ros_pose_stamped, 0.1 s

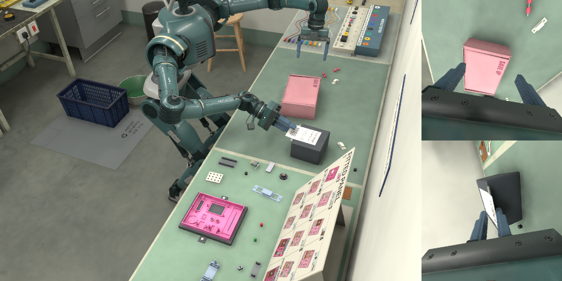R 595 -285 85, 94 -8 -34, -34 3 -94, 18. L 567 111 168, 2 -24 -97, 99 11 0, 100. Base. Camera 836 -1424 1082, -34 66 -67, 91 40 -6
right_pose: {position: {x: 0.5953, y: -0.2845, z: 0.0852}, orientation: {x: -0.554, y: 0.603, z: -0.424, w: 0.387}}
right_gripper: {position: 0.0183}
left_pose: {position: {x: 0.5672, y: 0.1107, z: 0.1679}, orientation: {x: 0.663, y: 0.738, z: -0.084, w: 0.092}}
left_gripper: {position: 0.1003}
base: {forward: 0.0000, left: 0.0000, turn_left: 0.000}

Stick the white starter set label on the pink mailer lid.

right_gripper: {position: 0.0000}
